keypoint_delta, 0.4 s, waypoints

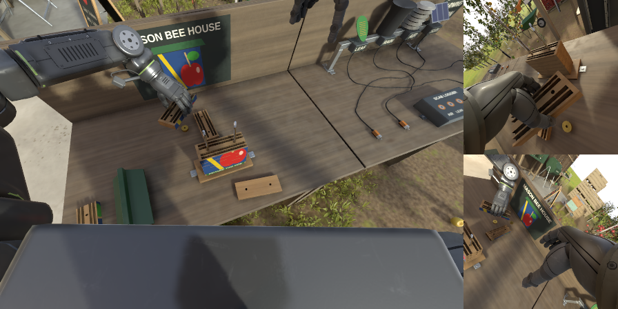R 152 165 362, 0 100 0, -64 0 77, 74, tips 13 -4 105, 17 83 105, 3 82 105, -11 82 102, -23 80 90. L -178 419 388, 0 100 0, -93 -1 37, 52, tips 13 -6 105, 18 -70 105, 3 -70 105, -10 -70 102, -23 -68 92. Base. Camera 566, 0 88 47, 100 0 0

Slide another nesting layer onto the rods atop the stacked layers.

R500500499502501498497500505i500500500m500500500r500500500l500502498 L585433448527500515473500485t499468494i500518498m500509499r500504500l501501500 B500500500
